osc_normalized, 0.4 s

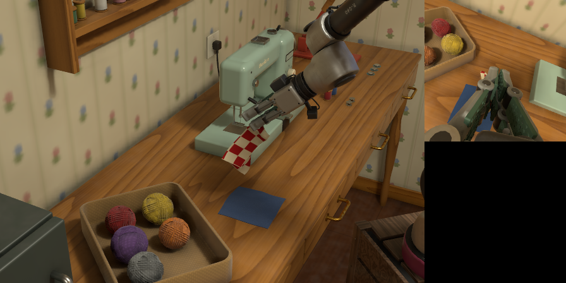R 525 -525 1006, 60 -44 -66, -61 -79 -2, 2. Camera 995 695 1678, -25 -83 -49, -96 29 0

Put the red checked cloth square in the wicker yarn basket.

[0.425, 0.369, 0.195, -0.031, -0.050, 0.257, 0.90]
